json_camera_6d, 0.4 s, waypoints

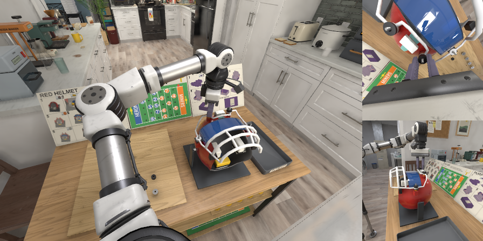R 117 -35 620, 0 73 69, -24 66 -71, 21. Base. Head -25 43. Camera 701, 0 -73 -68
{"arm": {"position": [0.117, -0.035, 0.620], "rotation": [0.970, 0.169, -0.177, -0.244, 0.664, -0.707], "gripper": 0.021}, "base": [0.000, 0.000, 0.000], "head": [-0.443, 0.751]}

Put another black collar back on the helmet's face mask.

{"arm": {"position": [0.117, -0.035, 0.620], "rotation": [0.970, 0.169, -0.176, -0.245, 0.664, -0.706], "gripper": 0.033}, "base": [0.000, 0.000, 0.000], "head": [-0.446, 0.750]}
